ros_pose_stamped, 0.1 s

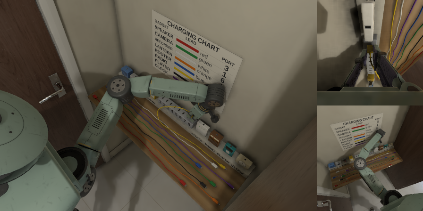R 776 -79 104, 7 34 -94, -100 0 -8, 15. Base. Camera 232 -410 960, 43 44 -79, 73 -69 1
pose: {position: {x: 0.7762, y: -0.0792, z: 0.1036}, orientation: {x: -0.701, y: 0.690, z: 0.096, w: 0.149}}
gripper: {position: 0.0148}
base: {forward: 0.0000, left: 0.0000, turn_left: 0.000}

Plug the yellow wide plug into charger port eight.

pose: {position: {x: 0.7776, y: -0.0764, z: 0.0895}, orientation: {x: -0.702, y: 0.691, z: 0.097, w: 0.146}}
gripper: {position: 0.0060}
base: {forward: 0.0001, left: 0.0000, turn_left: 0.000}
